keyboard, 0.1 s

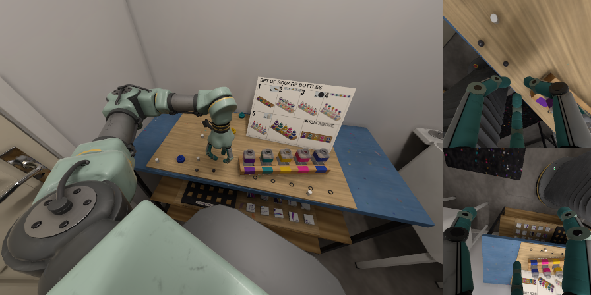R 520 290 -43, 0 100 0, -84 0 54, 142, tips 0 -82 147, 71 41 147, -71 41 147. L -2 460 378, 1 100 0, 34 -1 94, 28, tips 0 22 147, 19 -11 146, -19 -11 146. Base. Head 32 47. Camera 568, 0 73 68, 100 0 0

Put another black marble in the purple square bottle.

L> a5 f11 s1
